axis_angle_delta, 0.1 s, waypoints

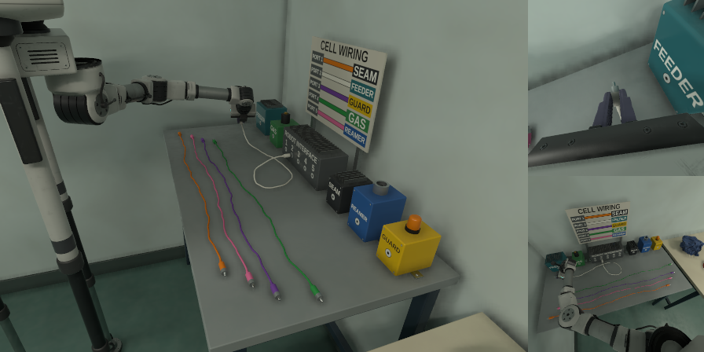R 905 356 69, 26 67 -70, 93 -37 -1, 14. Base. Camera 190 -971 583, 48 74 -48, 85 -53 3

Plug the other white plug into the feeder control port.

position: 0.0 0.1 0.1; rotation: -0.05 0.01 -1.00 6.2; gripper: 0.0
base: 0.0 0.0 0.0
